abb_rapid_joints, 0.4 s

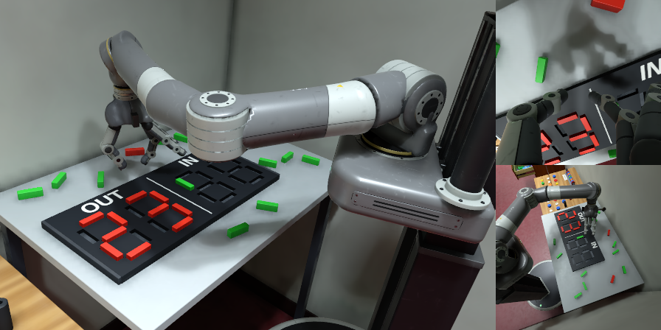R joints -44 97 -93 87 55 114 55, 666 -9 876, -5 -5 -100, -70 -71 7, 36, tips 0 -31 176, 30 122 159, 0 29 178, -30 123 159. Torso joints 795. Camera 154 883 1439, 20 -86 -48, -95 -28 11
MoveAbsJ [-44.2,96.6,-93.1,86.8,55.1,113.8,54.8], vmax, fine, tool0;
g_MoveTo 36.2;
Set_thumb [0.0,-31.0,175.7];
Set_index [30.3,122.0,159.4];
Set_middle [0.0,28.5,177.8];
Set_ring [-30.3,122.8,158.8];
Set_torso [795.4];

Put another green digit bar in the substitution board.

MoveAbsJ [-37.0,99.1,-96.9,69.4,59.4,116.0,75.7], vmax, fine, tool0;
g_MoveTo 36.4;
Set_thumb [0.0,-31.0,176.4];
Set_index [30.3,126.2,155.2];
Set_middle [0.0,28.7,177.7];
Set_ring [-30.3,125.0,157.2];
